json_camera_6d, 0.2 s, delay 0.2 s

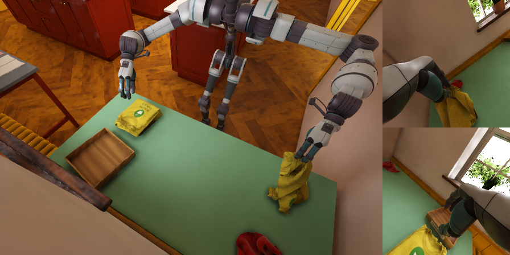R -328 -185 975, -4 85 52, -9 52 -85, 54, tips 21 21 153, 30 95 155, 6 95 155. L 452 115 751, -27 78 57, 56 -35 75, 1, tips 21 -43 154, 30 -64 155, 5 -64 156. Base. Camera 974, 2 -58 -82
{"right": {"position": [-0.328, -0.185, 0.975], "rotation": [0.995, 0.083, -0.050, -0.086, 0.516, -0.852], "gripper": 0.054, "thumb": [0.021, 0.021, 0.153], "index": [0.030, 0.095, 0.155], "middle": [0.006, 0.095, 0.155]}, "left": {"position": [0.452, 0.115, 0.751], "rotation": [-0.786, -0.515, 0.342, 0.558, -0.354, 0.751], "gripper": 0.001, "thumb": [0.021, -0.043, 0.154], "index": [0.030, -0.064, 0.155], "middle": [0.005, -0.064, 0.156]}, "base": [0.000, 0.000, 0.000]}

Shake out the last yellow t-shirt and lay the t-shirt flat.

{"right": {"position": [-0.285, -0.202, 0.957], "rotation": [1.000, 0.009, 0.014, 0.009, 0.404, -0.915], "gripper": 0.054, "thumb": [0.022, 0.021, 0.153], "index": [0.030, 0.095, 0.155], "middle": [0.006, 0.095, 0.155]}, "left": {"position": [0.427, 0.060, 0.698], "rotation": [-0.756, -0.548, 0.358, 0.549, -0.233, 0.803], "gripper": 0.000, "thumb": [0.024, -0.065, 0.146], "index": [0.029, -0.050, 0.149], "middle": [0.007, -0.056, 0.151]}, "base": [0.000, 0.000, 0.000]}
